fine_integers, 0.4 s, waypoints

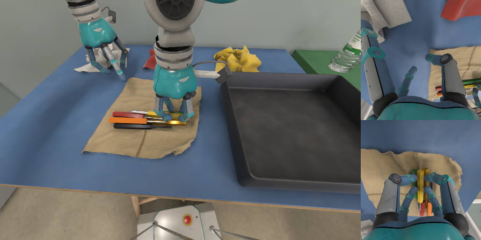R 367 -34 33, -1 0 -100, -50 86 1, 25, tips 0 -19 122, 19 0 122, 0 19 123, -20 0 122. L 565 130 46, -1 -9 -100, 42 -90 8, 28, tips 0 21 123, 96 0 109, 0 -21 123, -96 0 109. Base. Head -9 52. Camera 151 -11 278, 61 -9 -79, -15 -99 0
36704,-3365,3292,8143,-30259,-48,2482,0,-1945,12201,1860,0,12249,0,1877,12269,-1962,0,12196,56482,12981,4642,29821,6526,-430,2847,0,2093,12331,9623,0,10859,0,-2094,12305,-9611,0,10870,0,0,0,-1503,9021

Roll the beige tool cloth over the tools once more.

36784,-3538,5396,8126,-30257,-53,2951,0,-2162,12311,2106,0,12249,0,2123,12269,-2175,0,12303,56483,12981,4645,29822,6527,-428,2872,0,2076,12326,9558,0,10859,0,-2110,12331,-9632,0,10862,7,0,0,-1501,9020
